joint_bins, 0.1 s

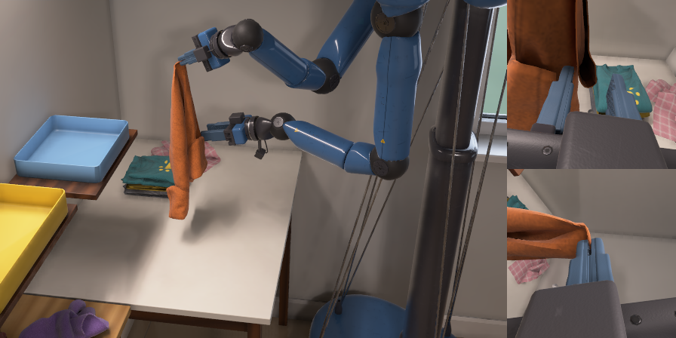R joints -49 39 91 -59 -97 -43, 600 98 526, 80 -37 -47, 43 -19 88, 2. L joints -28 -9 105 -43 -27 44, 556 42 287, 96 -16 -24, -16 -99 0, 36. Torso joints 826. Base. Camera 163 1789 1232, 13 -85 -51, -99 -15 0

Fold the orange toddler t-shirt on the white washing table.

128 128 128 128 128 128 2 129 132 124 126 128 131 97 128 128 128 128
